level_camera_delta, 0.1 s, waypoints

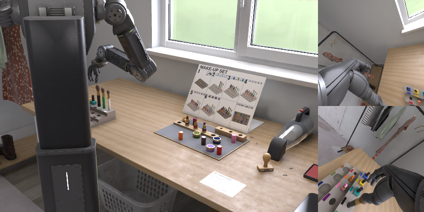R -358 537 1778, -4 100 2, -73 -4 69, 28, tips 13 19 105, 20 59 105, 5 59 105, -8 34 55, -18 33 50. L -489 160 1830, 0 100 0, 13 0 -99, 81, tips 13 10 103, 18 -89 104, 3 -90 105, -11 -90 102, -24 -88 86. Base. Camera 1511, 0 36 93, 100 0 0

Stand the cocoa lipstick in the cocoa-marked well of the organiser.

R571487477499504499499t499500500m500500500r500500499l501500500 L500500500500500500500 B500501500
